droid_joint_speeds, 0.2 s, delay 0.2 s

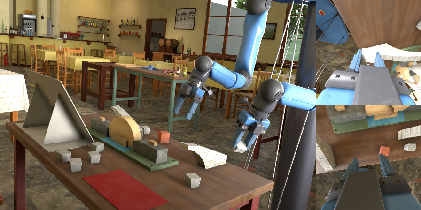R joints -10 3 106 -6 -88 1, 524 -160 948, 37 -4 -93, 12 -99 9, 64. L joints -2 4 96 20 -94 75, 482 127 901, 9 -35 -93, 94 -29 20, 39. Torso joints 786. Base. Camera 1320 815 1227, -56 -81 -20, -83 55 8

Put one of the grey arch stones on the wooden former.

[-0.25, 0.27, -0.46, 0.04, 0.52, 0.17, 0.32, 0.06, -0.13, 0.10, 0.55, -0.07, 0.45, 0.70, 0.000, 0.000, 0.000, 0.00]
